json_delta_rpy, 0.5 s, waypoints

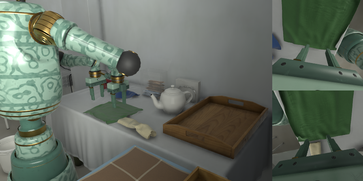R 368 -238 76, 0 1 -100, 100 -1 0, 59. L 367 -54 77, 0 0 -100, -100 0 0, 56. Base. Camera -338 -1048 495, 68 66 -31, 68 -73 -5

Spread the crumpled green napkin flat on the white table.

{"right": {"position": {"x": 61.4, "y": 2.3, "z": 13.3}, "rotation": {"roll": 0.0, "pitch": -0.2, "yaw": -0.1}, "grip": 0.37}, "left": {"position": {"x": 66.0, "y": -1.5, "z": 16.2}, "rotation": {"roll": -0.2, "pitch": 0.1, "yaw": 0.0}, "grip": 0.35}, "base": {"forward": 0.0, "left": 0.1, "turn_left": 0.0}}
